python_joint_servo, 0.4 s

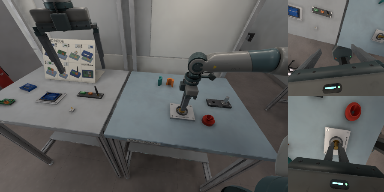R joints 110 61 -114 120 -85 79 -10, 507 -338 46, 0 0 -100, -92 39 1, 18. L joints 123 26 -94 94 -59 98 -111, 554 96 322, 0 0 -100, 0 -100 0, 128. Torso joints 666. Camera 137 -22 518, 72 -18 -67, -25 -97 0
right.servo_j([1.913, 1.059, -1.997, 2.100, -1.487, 1.378, -0.175])
right.gripper.move(0.018)
left.servo_j([2.151, 0.451, -1.645, 1.642, -1.038, 1.711, -1.931])
left.gripper.move(0.128)
torso.move(0.666)

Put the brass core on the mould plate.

right.servo_j([1.905, 1.057, -1.998, 2.099, -1.495, 1.372, -0.173])
right.gripper.move(0.000)
